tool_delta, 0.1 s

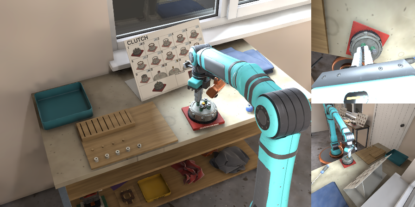R 164 999 1204, 0 100 1, 64 0 77, 9. Camera 1103, -2 65 76, 100 2 0

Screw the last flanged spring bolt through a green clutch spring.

R500500499501500538491
